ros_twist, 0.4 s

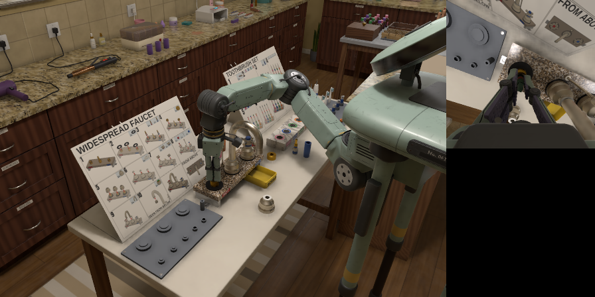R 541 307 954, 0 0 -100, 64 -77 0, 11. Base. Camera -210 918 1664, 64 -55 -54, -65 -76 0

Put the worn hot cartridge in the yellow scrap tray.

twist: {linear: {x: 0.000, y: 0.000, z: 0.037}, angular: {x: 0.00, y: 0.00, z: 0.00}}
gripper: {position: 0.000}
cmd_vel: {linear: {x: 0.000, y: 0.000}, angular: {z: 0.000}}
